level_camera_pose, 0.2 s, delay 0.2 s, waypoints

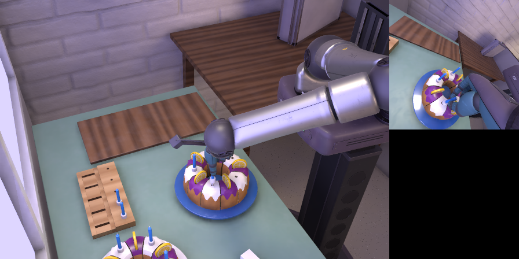R 47 793 762, 1 100 -3, 3 3 100, 0, tips 14 37 125, 16 56 126, 6 44 71, -10 41 63, -21 40 57. Base. Camera 945, 0 65 76, 100 0 0
R512698440501600497503503600000t500500500i500500500m500500500r500500500l500500500 B500500500

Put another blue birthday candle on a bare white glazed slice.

R512702440501600497503503600001t500503499i501497499m500500501
